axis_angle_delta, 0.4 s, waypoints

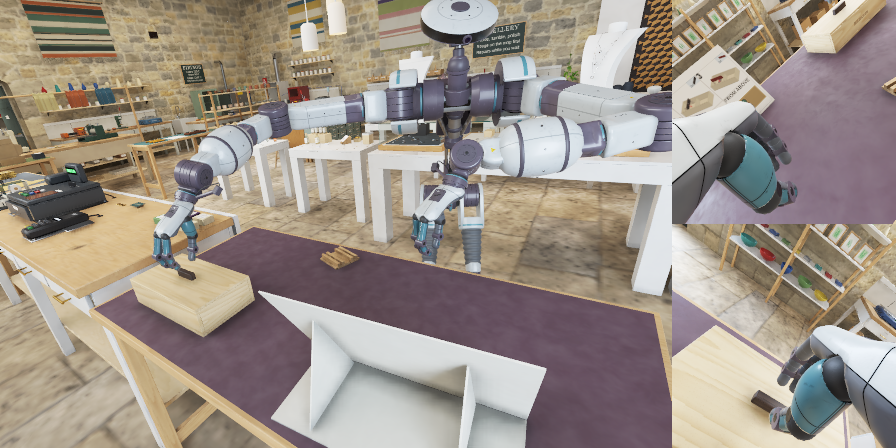R 732 -795 987, 1 -2 -100, 94 -35 1, 33, tips 22 32 153, 30 85 155, 6 85 155. L 590 -98 972, 0 0 -100, -77 64 0, 26, tips 21 -35 153, 30 -81 155, 6 -81 154. Base. Camera 1463 -105 1421, -88 -26 -39, -24 97 -11

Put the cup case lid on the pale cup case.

right position: -4.3 1.5 6.7; rotation: 0.25 0.26 -0.93 0.3; gripper: 3.4; thumb: 0.0 0.0 0.0; index: 0.0 0.0 0.0; middle: 0.0 0.0 0.0
left position: -0.1 0.0 0.1; rotation: -0.13 0.77 0.63 0.1; gripper: 2.6; thumb: 0.0 0.0 -0.1; index: 0.0 0.0 0.0; middle: 0.0 -0.1 0.0
base: 0.0 0.0 0.0
